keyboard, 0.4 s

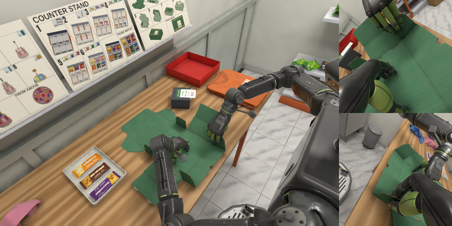R 187 757 582, -1 100 2, -72 1 -70, 0, tips 15 39 125, 21 51 125, 4 53 125, -13 52 122, -28 49 109. L 6 800 527, 0 100 1, -64 1 -77, 80, tips 15 1 124, 21 -92 126, 4 -95 125, -13 -94 122, -28 -96 106. Base. Camera 816, -4 70 72, 100 6 0

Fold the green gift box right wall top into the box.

R> a24 r4 w21 k14 l13 L> x2
